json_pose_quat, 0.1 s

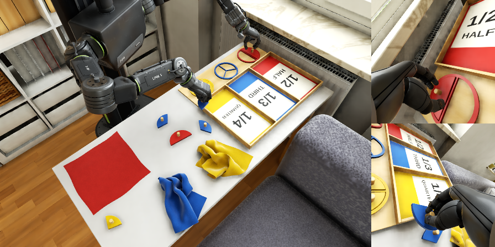R 511 -57 95, 0 0 -100, 93 38 0, 3, tips 13 32 105, 20 47 105, 4 48 105, -9 36 47, -18 35 43. L 560 381 60, -2 2 -100, -77 -64 0, 28, tips 13 -19 104, 20 -60 105, 5 -60 105, -8 -34 56, -18 -33 50. Base. Camera 834 -699 926, -31 49 -81, 87 48 -5
{"right": {"position": [0.511, -0.057, 0.095], "rotation": [0.002, 0.558, 0.830, -0.002], "gripper": 0.003, "thumb": [0.013, 0.032, 0.105], "index": [0.020, 0.047, 0.105], "middle": [0.004, 0.048, 0.105], "ring": [-0.009, 0.036, 0.047], "little": [-0.018, 0.035, 0.043]}, "left": {"position": [0.560, 0.381, 0.060], "rotation": [0.005, -0.906, 0.423, 0.014], "gripper": 0.028, "thumb": [0.013, -0.019, 0.104], "index": [0.020, -0.060, 0.105], "middle": [0.005, -0.060, 0.105], "ring": [-0.008, -0.034, 0.056], "little": [-0.018, -0.033, 0.050]}, "base": [0.000, 0.000, 0.000]}

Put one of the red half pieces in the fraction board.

{"right": {"position": [0.503, 0.004, 0.091], "rotation": [0.000, 0.528, 0.849, 0.000], "gripper": 0.000, "thumb": [0.013, 0.044, 0.101], "index": [0.019, 0.043, 0.103], "middle": [0.004, 0.041, 0.101], "ring": [-0.009, 0.035, 0.047]}, "left": {"index": [0.021, -0.060, 0.105], "little": [-0.017, -0.033, 0.050]}}
